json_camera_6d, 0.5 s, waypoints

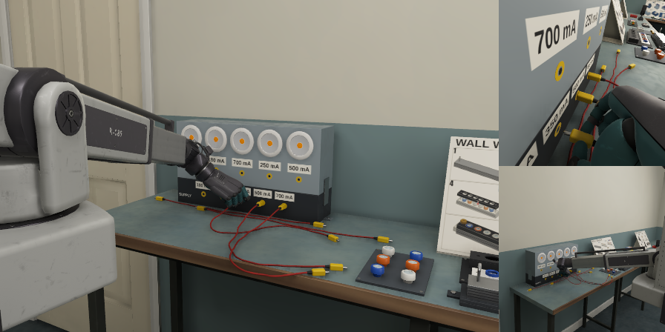R -38 120 1308, 22 78 58, 88 10 -47, 0, tips 17 36 104, 19 59 104, 7 33 70, -8 28 64, -17 31 56. Base. Camera 1205, 1 -98 -18
{"arm": {"position": [-0.038, 0.120, 1.308], "rotation": [0.421, -0.617, 0.665, 0.879, 0.097, -0.467], "gripper": 0.000, "thumb": [0.017, 0.036, 0.104], "index": [0.019, 0.059, 0.104], "middle": [0.007, 0.033, 0.070], "ring": [-0.008, 0.028, 0.064], "little": [-0.017, 0.031, 0.056]}, "base": [0.000, 0.000, 0.000]}

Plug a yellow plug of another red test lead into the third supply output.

{"arm": {"position": [-0.035, 0.119, 1.315], "rotation": [0.426, -0.617, 0.662, 0.875, 0.097, -0.474], "gripper": 0.000, "thumb": [0.018, 0.040, 0.101], "index": [0.020, 0.052, 0.101], "middle": [0.007, 0.033, 0.070], "ring": [-0.008, 0.029, 0.063], "little": [-0.017, 0.031, 0.057]}, "base": [0.000, 0.000, 0.000]}
